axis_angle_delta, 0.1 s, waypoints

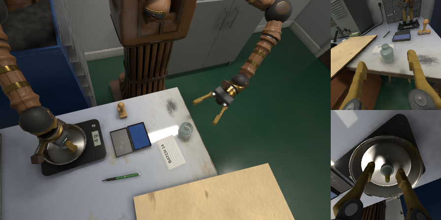R 480 -468 51, 0 0 -100, -73 -68 0, 54. L 528 75 86, 33 -91 -24, -94 -34 0, 100. Camera 758 -288 733, -39 28 -88, 35 93 14

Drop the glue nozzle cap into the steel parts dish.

right position: 0.0 0.0 3.0; rotation: 0.23 0.95 -0.20 0.3
left position: 0.0 0.0 0.0; rotation: -0.22 -0.22 0.95 0.2
